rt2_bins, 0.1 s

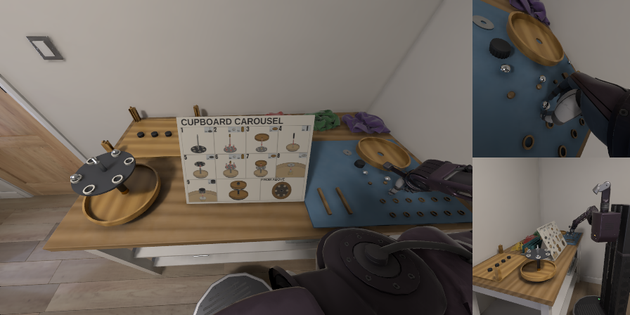R 138 -682 31, 0 0 -100, 13 -99 0, 14, tips 12 21 104, 13 58 105, 5 37 62, -9 34 55, -18 32 50. Base. Head -26 47. Camera 120 -40 528, 61 -30 -73, -45 -90 0

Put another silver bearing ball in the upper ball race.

0 127 128 127 128 128 128 228 128 128 128 128 128 128 128 128 128 128 128 128 128 128 128 128 128 128 128 128
